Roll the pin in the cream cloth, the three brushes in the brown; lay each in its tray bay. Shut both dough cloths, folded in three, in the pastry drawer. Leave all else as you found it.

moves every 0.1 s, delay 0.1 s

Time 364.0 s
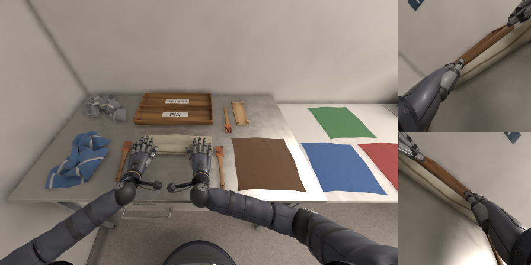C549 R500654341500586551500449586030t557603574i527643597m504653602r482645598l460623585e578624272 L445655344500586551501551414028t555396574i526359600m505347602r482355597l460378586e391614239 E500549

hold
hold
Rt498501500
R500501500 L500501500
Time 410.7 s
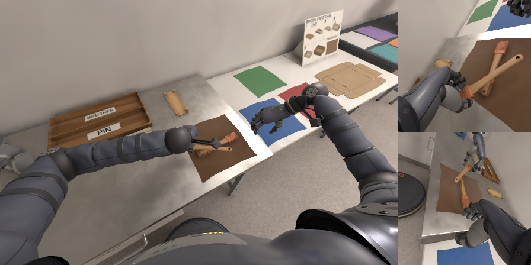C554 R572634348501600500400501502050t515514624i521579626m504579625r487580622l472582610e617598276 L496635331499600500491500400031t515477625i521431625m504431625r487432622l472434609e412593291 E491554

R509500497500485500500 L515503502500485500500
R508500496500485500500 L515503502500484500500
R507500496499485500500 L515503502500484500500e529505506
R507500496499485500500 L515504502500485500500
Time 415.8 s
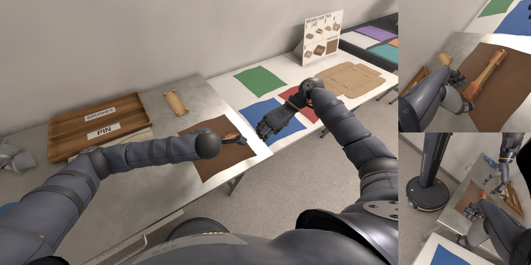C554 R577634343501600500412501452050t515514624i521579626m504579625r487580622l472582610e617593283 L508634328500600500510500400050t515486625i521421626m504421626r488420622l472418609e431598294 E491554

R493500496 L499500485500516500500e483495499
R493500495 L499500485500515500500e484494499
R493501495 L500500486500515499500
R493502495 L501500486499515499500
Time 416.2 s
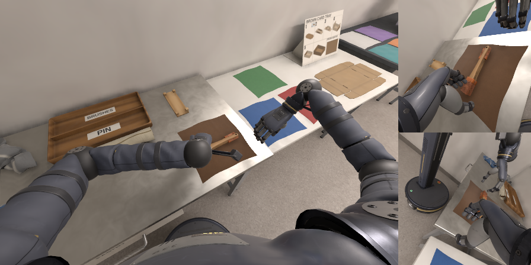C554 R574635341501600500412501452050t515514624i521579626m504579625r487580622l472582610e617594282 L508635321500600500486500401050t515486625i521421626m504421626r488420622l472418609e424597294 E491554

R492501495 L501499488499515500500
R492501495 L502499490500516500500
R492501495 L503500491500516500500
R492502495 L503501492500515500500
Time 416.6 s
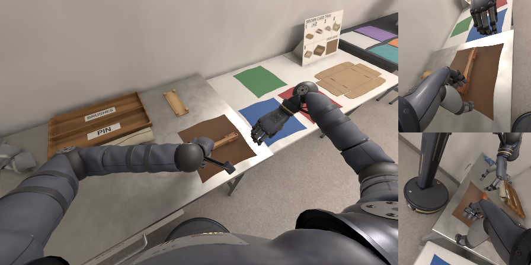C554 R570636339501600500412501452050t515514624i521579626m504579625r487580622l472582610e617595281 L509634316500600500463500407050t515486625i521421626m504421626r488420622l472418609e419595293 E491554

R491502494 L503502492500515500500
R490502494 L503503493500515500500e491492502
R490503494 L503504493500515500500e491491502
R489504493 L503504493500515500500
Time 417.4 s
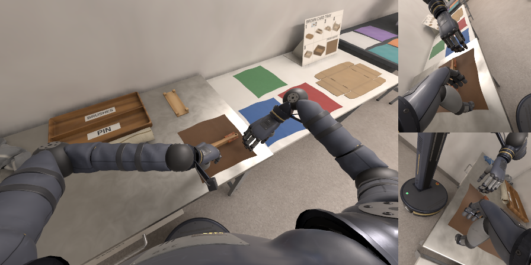C554 R561638333501600500412501452050t515514624i521579626m504579625r487580622l472582610e616597279 L512638310501600500425500434050t515486625i521421626m504421626r488420622l472418609e412590293 E491554

R487505492 L502506495499515500500
R489504494 L502505496500512500500
R492503495 L501504497500508500500
L501502498500504500500
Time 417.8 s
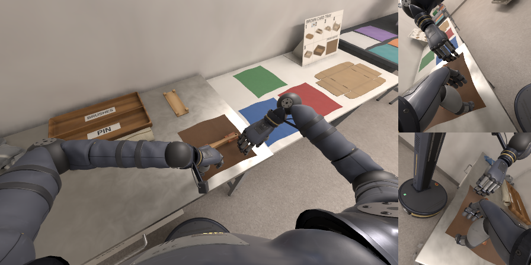C554 R556640330501600500412501452050t515514624i521579626m504579625r487580622l472582610e615599278 L513640307500600499413500450050t515486625i521421626m504421626r488420622l472418609e411587294 E491554

R499500499
hold
hold
R499502500t500503500i500498499r500497500l500497500 L500501500t500497500i500502500m500501500r500503500l500503500
R499504499t501511500i500494499m500497500 L500504500t500490498i500505499m501503499
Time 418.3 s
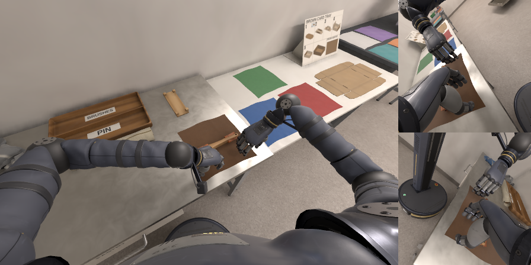C554 R556641329501600500412501452050t515514624i521579626m504579625r487580622l472582610e615600278 L513641307500600499412500452050t515486625i521421626m504421626r488420622l472418609e411587294 E491554

R498506499499500501500t500504500i500498500m500499500 L501506500t500496500i500502500m500501500
R498507499t500511499i500494500m500496500 L501507500t501489498i500506499m500504499
R498508499t499496500i500501500m500499500 L501508501t500504500i500500501m500501500
R499508499i500501500 L501508501t500504500i500499500
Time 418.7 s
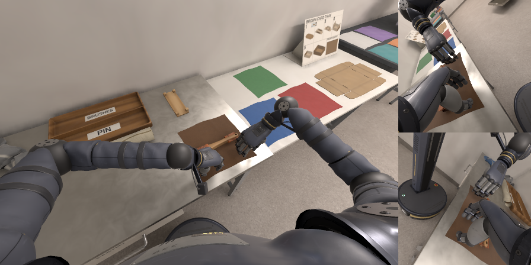C554 R555644329500600499412499452037t515523624i521574625m504576625r487577622l472579610e614601277 L513643307500600499412500452036t516476624i521426625m504424625r488423622l472421609e411588294 E491554

R499508499t500494501 L501508500
R498507499 L501508500
R498506499 L501506500
R499504499 L500504501
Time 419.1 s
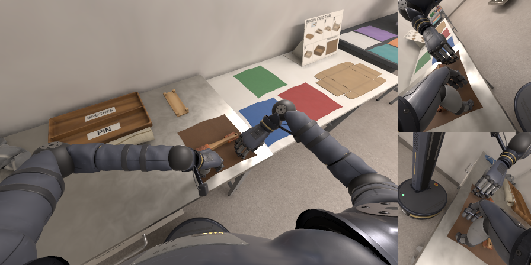C554 R554647329500600499412499452044t515517624i521576625m504576625r487577622l472579610e613602277 L514647308500600499412500452043t515482624i521424625m504424625r488423622l472421609e412590293 E491554

R499502499 L500502500
hold
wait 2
R500501500 L500501500
R500502500 L500503500
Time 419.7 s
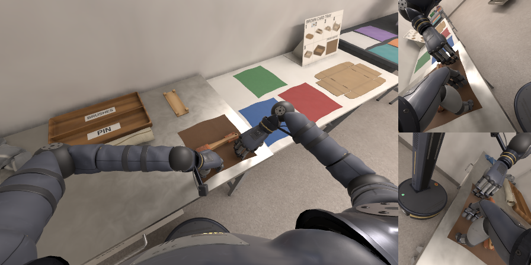C554 R554648328500600499412499452044t515517624i521576625m504576625r487577622l472579610e613602277 L514648308500600499412500452043t515482624i521423625m504424625r488423622l472421609e412591292 E491554

R500503500 L500504500
R500504500 L500504500
R500504499 L500504500
R500505499 L500505500500500500500
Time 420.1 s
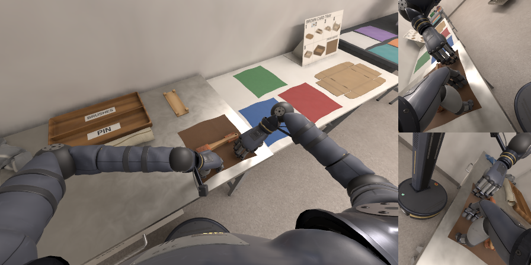C554 R554649328500600500412499452044t515517624i521576625m504576625r487577622l472579610e613603277 L514649308500600500412500452043t515482624i521424625m504424625r488423622l472421609e412591292 E491554

Lt500501501
R501504500 Lm500499501
Ri500501500
Ri500502500 Li500500501
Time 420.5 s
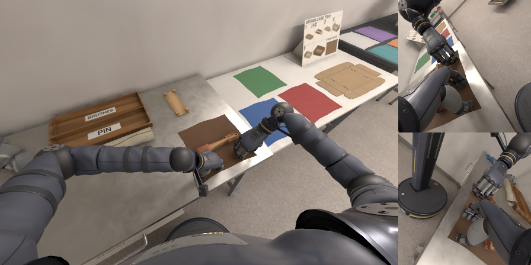C554 R554649329500600500412500452044t515517624i521575625m504576625r487577622l472579610e613603277 L514649308500600500412500452043t515483624i521424625m504424625r488423622l472421609e413591293 E491554

L499505500500500500500
hold
Ri500501501 Li500499500
hold
Ri500502501 Lt501501500
Rt501501500
Lm500498500
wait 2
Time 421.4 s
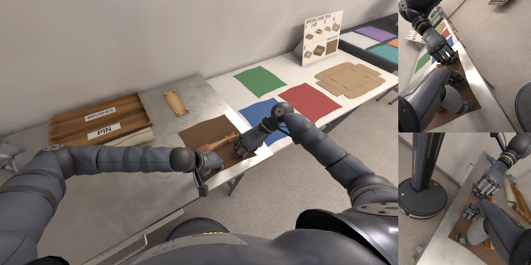C554 R554649329499600500412499452044t515517624i521576626m504576625r487577622l472579610e613603277 L514649308500600500412501453044t515483624i521424626m504424625r488423622l472421609e412591293 E491554

hold
R500504500t500505500i500495500m500495500r500494500l500497500 L499505501t501495500i500505500m500504500r500505500l500505500
R499504499i500494500 L500505501t500495500m500505500
R498504499t500505500i500494500r500494500l500497500 L501505502i500506500r500505500l500505500
R499504499t500504500i500493500m500495500r500494500l500496500 L502505502t500495500i500506500m500505500r500505500l500505500
R499504499t500504500i500494500r500494500 L502505502i500506500m500505500r500505500l500505500
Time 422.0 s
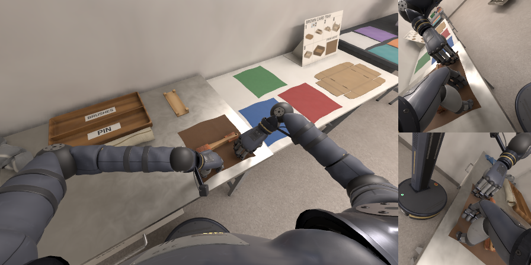C554 R553649328499600500412499452036t515521624i521572626m504571625r487571622l472576610e613603277 L515649308501600500412501453038t515481624i521427626m504427625r488427622l472426609e413591293 E491554

R499504499t500504500i500493499m500495500r500494500l500496500 L502505502t501495500i500507500m500505500r500505500l500505500
R499504499t500504500i500493499m500495500r500494500l500495500 L501505502t501495500i500507500m500505500r500506500l500505500
R499504500t500505500i500493499m500495500r500494500l500495500 L501505502t501494500i500507499m500505500r500505500l500505500
R499504500i500494500m500495500r500494500l501494500 L501505502t500494500i500508499m500505500r500506500l500505500
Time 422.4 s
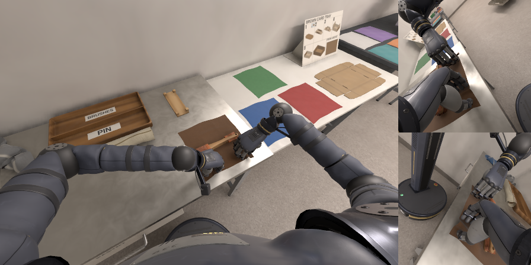C554 R552649328499600500412499452026t515525624i521567626m504566625r487564622l472571610e613603277 L516649309501600500412501453029t515477625i521433626m504433625r488434622l472432609e414592293 E491554

R498504499t500505500i500496500m500495500r500494500l501494500 L501505502t500494500i500507500m500505500r500506500l501506500
R497504499t500505500i500496500m500495500r500494500l500494500 L502505502t500493500i500505500m500505500r500506500l501506500
R498504499t501505500i500495500m500495500r500494500l500494500 L502505502t500492499i500506500m500505500r500506500l500505500
R498504499t501505500i500496500m500495500r500494499l500494500 L502505502t501492499i500506499m500505500r500506500l500505500
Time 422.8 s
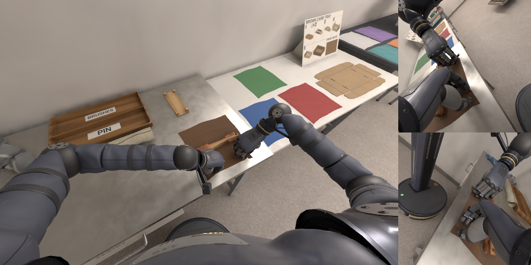C554 R551649327500600500412500452015t514529625i521560625m504559625r487556622l473563610e613604277 L517649310500600500412500453018t514473625i521441626m504440625r488441622l473439609e415591294 E491554

R498504499t501505500i500495500m500495500r500494499l500494500 L502505503t501492499i500506500m500505500r500506500l500505500
R498504499t500505500i500495500m500495500r500494500l500494499 L502504502t500494500i500506500m500505500r500506500l500505500
R498504498t500506500i500495500m500495500l500494499 L501505502t500495500i500505500m500505500r500506499l500505500
R498504499t500506500i500494500m500495500l500494500 Lt500495500i500505499m500505500l500506500
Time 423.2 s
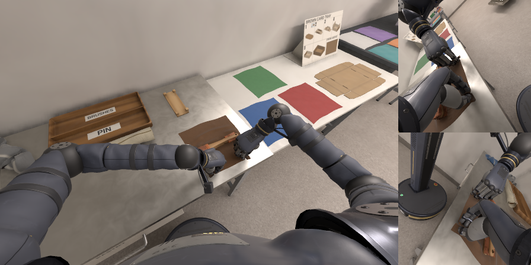C554 R550649327500600500412500452005t515534625i521555626m504553625r487549622l472556609e612604277 L518649310501600500412500453004t515466624i521448626m504446625r488449622l472445609e416592294 E491554

Rt501506500i500494499m500495500l500495500 L500505501t500493500m500505500
R500504500t501507500 Lt500492500m500505500r500501500
Rt501514496i499492497m501496498 Lt500490499
Rt503526490i499486494m501493496 Lt501488496i500505498m500504498
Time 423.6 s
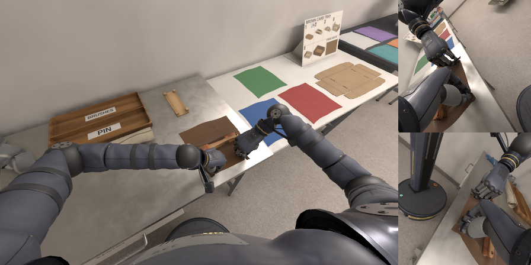C554 R550649326500600500412500452000t515537626i521551626m504549626r487547622l472549609e612604277 L518649310501600500412501453000t515465626i521451625m504450626r488453621l472451609e417592295 E491554

R500504501t504534483i498480491m501490494 L499505501t502476491i499511495m501507496
R500503500t504533484i497481491 Lt504467485i498517492m501510495
Lt504465484i497517492m501510495
Rm502490495
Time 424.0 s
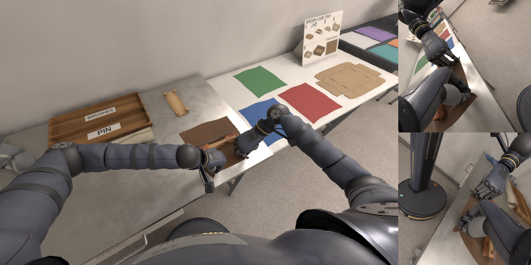C554 R550649326500600500412500452000t514540625i522550626m503549626r487547622l472549609e612604277 L518649310501600500412501453000t514462625i521451625m504452626r488453621l472451609e417592294 E491554

R500503501
hold
hold
hold
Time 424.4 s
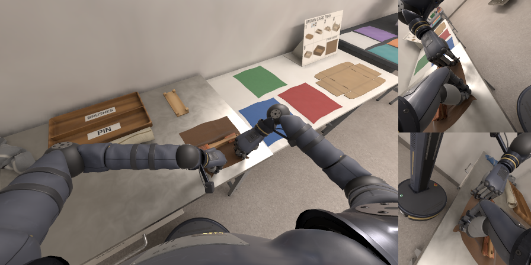C554 R550649326500600500412500452000t513541625i521550626m503549626r487547622l472549609e612604277 L518649310501600500412501453000t512460625i522455624m502452626r488453621l472451609e416592294 E491554

R500501501 L498502502
R500499502 L498500502
R499496503 L498497503i497513493
R498493504 L498494503
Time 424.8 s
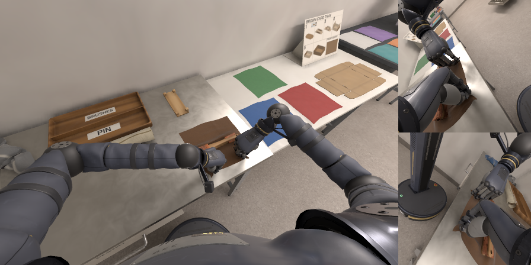C554 R549648326500600499412499452000t514541625i521550626m503549626r487547622l472549609e612604276 L518648310500600500412500452000t511460625i522455624m502451626r488453621l472451609e416591294 E491554

R498491503 L498492503
R499491502 L498491503
R499491503 L498491503500500501500i498514493
R498492503 L498492503
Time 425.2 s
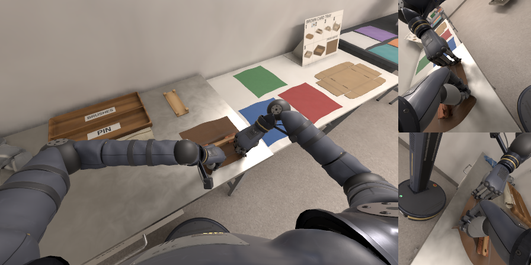C554 R549644328500600500412499452000t513541625i521550626m503549626r487547622l472549609e612603278 L517645312500600500412500452000t511459624i521455624m502451627r488453621l472451609e415589295 E491554

R498494503 L499494502
R499496502 L499496502
L499497501
R500499500
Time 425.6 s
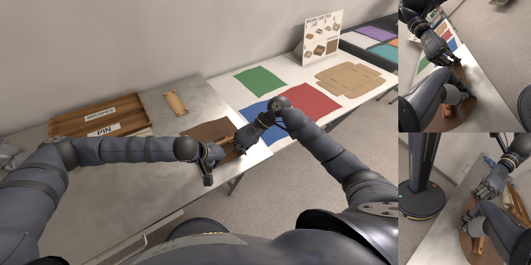C554 R548642329500600499412499452000t514541625i521550626m503549626r487547622l472549609e611603280 L517642313499600500412499452000t511459624i521455624m502451627r488453621l472451609e415587296 E491554

hold
hold
R499499502 L499500501
R498498505 L498498503
R496497508 L496496506
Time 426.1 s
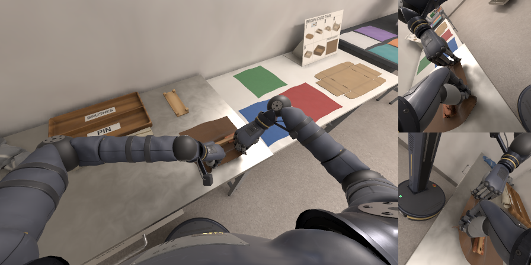C554 R548642329500600499412499452000t514541625i521550626m503549626r487547622l472549609e611603280 L516642313499600500412499452000t511459624i521455624m502451627r488453621l472451609e415587296 E491554

R495497510501500500500 L495496507
R495496511 L494496508500500499500
R495496510500500499500 L494496509
R494496510 L494496510499500499500
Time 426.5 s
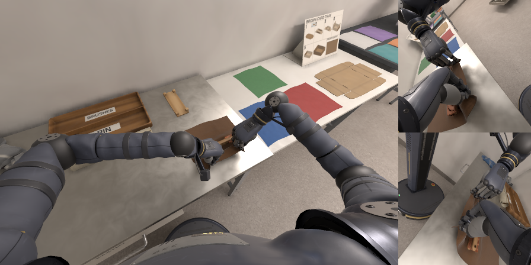C554 R546640333500600500412500452000t514541625i521550626m503549626r487547622l472549609e608603284 L514640316500600500412500452000t511459624i521455624m502451627r488453621l472451609e413585296 E491554

R495497511498500499500 L494497510498500499500
R494497512497500498500 L494497510497500499500
R494497512497500498500 L494497511496500499500
R494497512497500498500 L493497512496500498500
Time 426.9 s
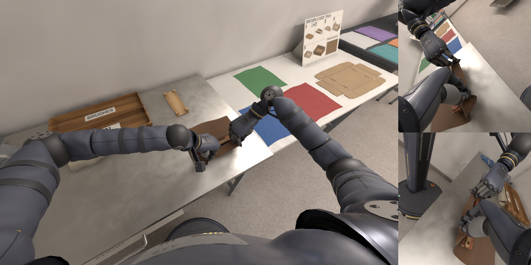C554 R544639338502600497412500452000t513541625i521550626m503549626r487547622l472549609e604603289 L512639320501600497412500453000t511459624i521455624m502451627r488453621l472451609e411583296 E491554

R494497511496500498500 L493498512496500498500
R493499511495500497500 L493499511495500497500e495493501
R494500511494500496500e487493518 L493500511494500496500
R494500512493500496500e487489519 L493501512493500496500
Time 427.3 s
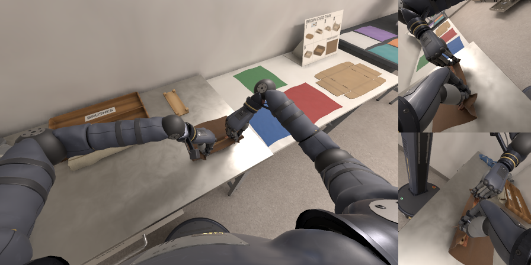C554 R541638343505599491412500452000t513541625i521550626m503549626r487547622l472549609e598602296 L509638325505599490412500453000t511459624i521455624m501450627r488453621l472451609e409580297 E491554

R494500512493500496500e485489519 L493501512493500496500
R494501511493500496500e484490518 L494501511493499496500
R494501510493500496500e484490518 L494501511493499496500
R494502510493500496500e483490517 L494502510492500496500
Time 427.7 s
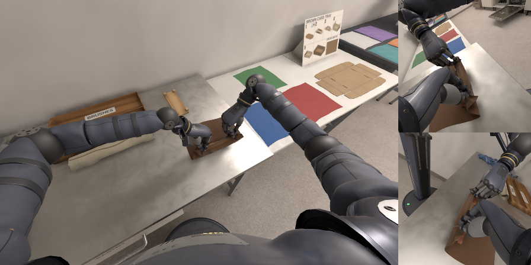C554 R539638347511597480412500452000t513541625i521550626m503549626r487547622l472549609e591597305 L507638330511597480412500452000t511459624i521455624m501450627r488453621l472451609e408579296 E491554

R495502510493500496500e482490516 L495502509492500496500
R495502509493500496500e482489515 L496502509493500496500
R495503508493500496500e481489514 L496503508493500497500
R497502505495500497500e486491511 L496503506494500497500
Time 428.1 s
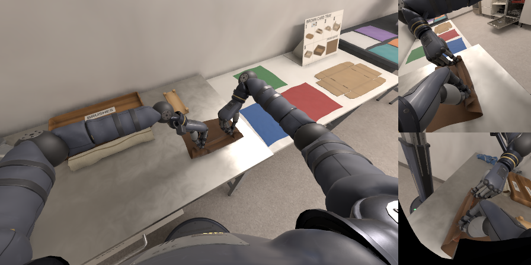C554 R537639351517594469412500452000t513541625i521550626m503549626r487547622l472549609e583593312 L505639334517593469412500452000t511458624i521456623m501450627r488453621l472451609e409582296 E491554

R498502503496500498500e490493507 L498502503496500497500t507475487
R499501502 L499501501
hold
hold
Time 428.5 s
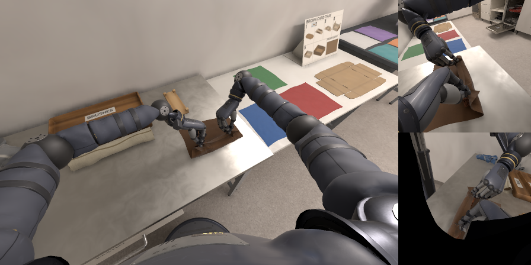C554 R536639353520591463412500452000t513541625i521550626m503549626r487547622l472549609e578590315 L504639335521590463412500452000t511453623i521457623m501450627r488453621l472451609e410584295 E491554

hold
hold
hold
hold
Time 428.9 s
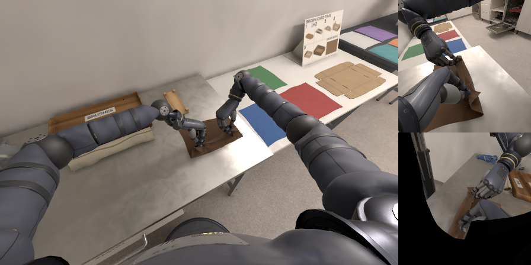C554 R536639353520591463412500452000t513541625i521550626m503549626r487547622l472549609e578590315 L504639335521591463412500452000t511453623i521457623m501450627r488453621l472451609e410584295 E491554

R501500501t505526488i498485494m502493496r500503500l500502501 L499500500t507480490i499507496m503509495r499498501l500497500
R502500503t503508495i499500498m501506499r500510500l499510501 L497500500t505498498i501493501m502495500r499491501l498489501
R502500503t501489500i499513501m500515500r500519500l499517501 L496500500t504517502i501480503m501486499r499483502l499483501
R502500503t501483500i499518500m500518499r500520500l500517500 L496500500t503522503i500479503m502487498r500482501l500483500
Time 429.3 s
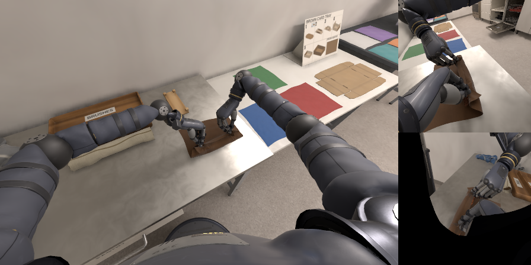C554 R536639354520591463412500452000t514542623i522552626m504552626r487553622l471555610e578589316 L503640336521591463412500452000t512452621i522453623m502446628r487448622l471445610e410584295 E491554

R502500503t501480501i499517499m500514499r500513500l501509499 L496500499t504524503i500484502m502489499r501489499l501490499
R502500503t500490500i500510499m500508499r500506500l501507499 L496500499t501512501i499489500m501492499r501493498l501494499
R502500503t500497500i500503500m500503500 L496500500l501496499
R502500503 L496500500r500497500l501497500
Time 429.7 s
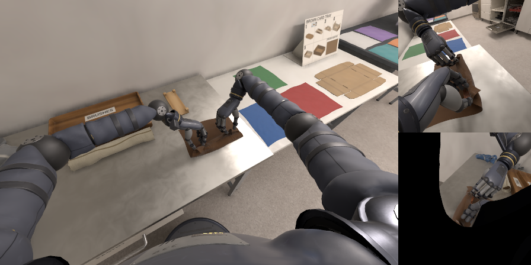C554 R537640355520591463412500452031t515524624i521570625m504569625r487569622l472569609e577588316 L501640335521591463412500452028t515476625i521433625m504432626r488432622l472431609e408584294 E491554

Li500499500
R501499500 Lt500499500
hold
hold
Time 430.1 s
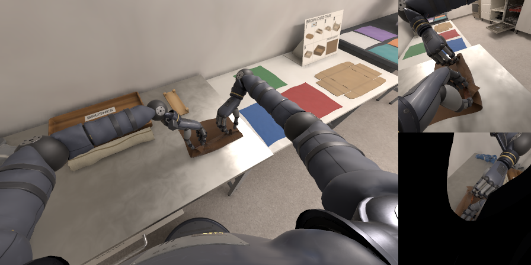C554 R538639356520591463412500452031t515524624i521569625m504570625r487570622l472571609e576588317 L500640335521591463412500452030t515476625i521431625m504430625r488430622l473428609e408584294 E491554

hold
hold
R500495501502500501500t500493500i500507500m500507500r500507500l500508500 L499495500501500501500t500507500i500493500m500493500r500493500l500493500
R500490501505500503500 L499489501503500502500
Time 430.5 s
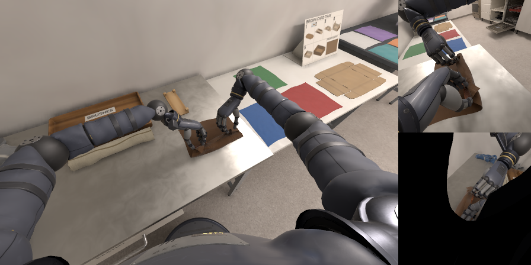C554 R538639356520591464412500452031t515524624i521570625m504570625r487570622l472572609e576588317 L500639335520591463412500452030t515476625i521431625m504430625r488430622l473428609e408584294 E491554

R500486502508500504500 L498485502506501504500e495484505
R500485503510501505500t500498500 L498484503508501505500e494481505
R500489505511501506500 L497489505509500505500
R499496507511501506500 L496495506509500505500
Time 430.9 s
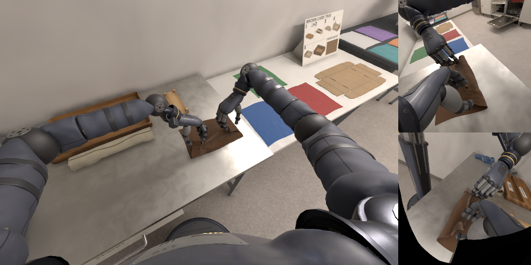C554 R537633358514596476412501453044t515517624i521576626m504577625r487577622l472579609e583588315 L499633337515595472412500453043t515482625i521424625m504423625r488423622l473422609e406578296 E491554

R498499509510501506500 L495499507510500505500
R497500509510501506500 L495500509511500506500
R497500510511501506500 L495500511511500506500
R497500512511501506500 L495499512511500506500
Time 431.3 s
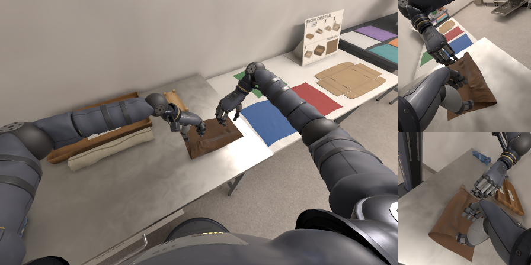C554 R536633362504600491411500454044t515517624i521576626m504577625r487577622l472579609e588589312 L497633341506599487412499452043t515482625i521424625m504423625r488423622l473422609e405574296 E491554

R496500513511501506500 L493500513511500506500
R496500514511501506500 L493500513510500505500
R496500512509501505500 L494500512508500504500
R497500508506501503500 L495500509506500504500
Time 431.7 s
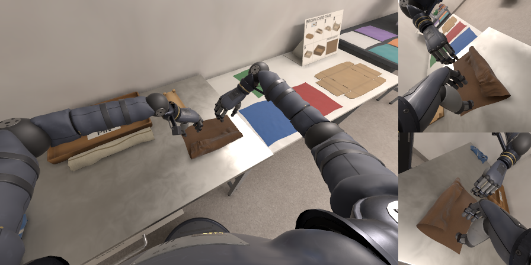C554 R534633369495600508411499455044t515517624i521576626m504577625r487577622l472579609e590591310 L493633348498600503412500452043t515482625i521424625m504423625r488423622l473421609e404572297 E491554

R499500504503500501500 L497500505504500502500
hold
hold
hold
hold
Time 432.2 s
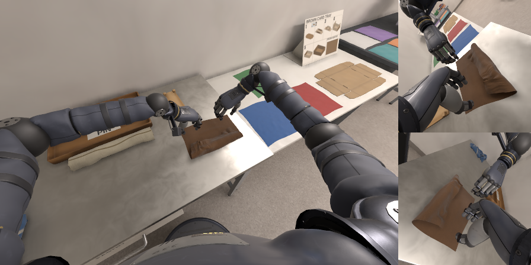C554 R533633370494599512410500455044t515517624i521576626m504577625r487577622l472579609e591591309 L492633350496600508412500452043t515482625i521424625m504423625r488423622l473421609e404571297 E491554

R499503503 L499503504499501500500
R498506506499501500500 L498506509499502500500
R497509510498502500500 L497509514499503499500e507500504
R497512512498502499500 L495512518498503499500
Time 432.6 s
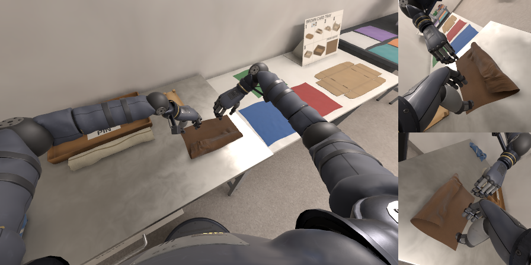C554 R533635372494599511410499456044t515517624i521576626m504577625r487577622l472579609e589591310 L492635352496600506411499454043t515482625i521424625m504423625r488423622l473421609e405572298 E491554

R497513513498502499500 L495513520498504499500
R496512513498502499500 L496513519498504499500
R497510510498502499500 L496510515499503499500
R498507507499502499500 L497507510499502499500
